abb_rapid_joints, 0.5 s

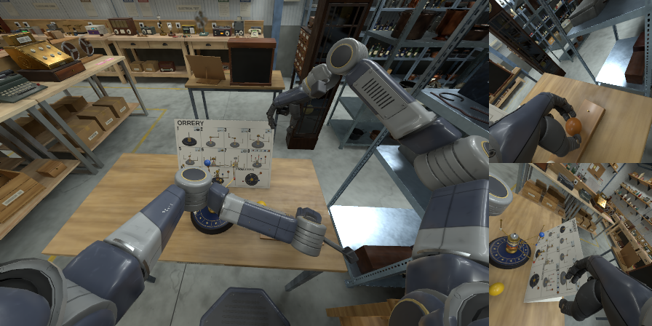R joints 31 95 -67 66 102 -80 -26, 582 -100 1172, 0 0 -100, 45 89 0, 38, tips 15 20 124, 24 73 125, 6 73 125, -10 40 66, -21 39 60. L joints -17 67 -95 87 30 -76 82, 347 -206 896, 0 0 -100, -86 51 0, 32, tips 15 -23 124, 24 -69 125, 6 -70 125, -10 -40 65, -21 -39 59. Torso joints 621. Base. Camera 115 2 1483, 69 3 -73, 4 -100 0
T_ROB_R: MoveAbsJ [31.2,95.4,-67.0,66.2,101.9,-79.9,-26.0], vmax, fine, tool0;
T_ROB_R: g_MoveTo 37.7;
T_ROB_R: Set_thumb [14.8,20.1,124.3];
T_ROB_R: Set_index [23.8,72.8,125.4];
T_ROB_R: Set_middle [5.8,72.8,125.2];
T_ROB_R: Set_ring [-10.0,40.0,66.3];
T_ROB_R: Set_little [-21.1,38.7,59.7];
T_ROB_L: MoveAbsJ [-16.6,67.4,-95.3,86.7,30.4,-76.0,81.7], vmax, fine, tool0;
T_ROB_L: g_MoveTo 31.8;
T_ROB_L: Set_thumb [15.0,-23.1,124.1];
T_ROB_L: Set_index [24.0,-69.4,125.1];
T_ROB_L: Set_middle [6.2,-70.4,124.9];
T_ROB_L: Set_ring [-9.8,-39.9,65.4];
T_ROB_L: Set_little [-21.4,-39.0,59.4];
Set_torso [620.8];
Set_base [0.0,0.0,0.0];

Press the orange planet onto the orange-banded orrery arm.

T_ROB_R: Set_thumb [14.9,19.3,124.3];
T_ROB_R: Set_index [23.8,72.8,125.3];
T_ROB_R: Set_middle [5.8,72.7,125.2];
T_ROB_R: Set_ring [-10.0,40.0,66.2];
T_ROB_R: Set_little [-20.7,38.6,59.7];
T_ROB_L: MoveAbsJ [-16.2,68.4,-94.2,88.0,31.4,-77.4,81.0], vmax, fine, tool0;
T_ROB_L: g_MoveTo 16.8;
T_ROB_L: Set_thumb [15.1,-26.1,123.3];
T_ROB_L: Set_index [23.5,-67.2,124.5];
T_ROB_L: Set_middle [6.3,-68.1,124.2];
T_ROB_L: Set_ring [-9.8,-40.4,61.7];
T_ROB_L: Set_little [-20.8,-40.0,55.3];
Set_base [-0.1,0.0,0.0];
